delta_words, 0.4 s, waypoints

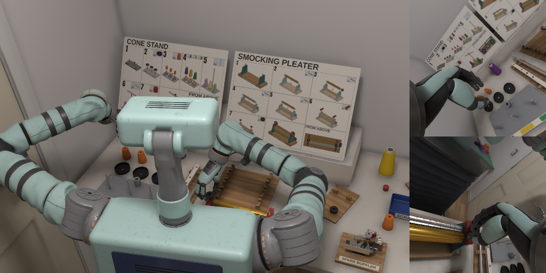R -81 1080 1052, 0 100 0, -80 0 -59, 19, tips 13 23 104, 20 55 105, 6 55 105. L -329 930 1189, 0 100 0, -38 0 -92, 25, tips 13 -20 104, 20 -58 105, 6 -58 105. Base. Camera 1998, -6 63 78, 100 9 0

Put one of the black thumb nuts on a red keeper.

R right 1 down 4 near 1 cw 29 close 15t502513496i499494498m500494498 L right 0 tipaway 0 close 1t500500500i500500500m500500500 B500500500
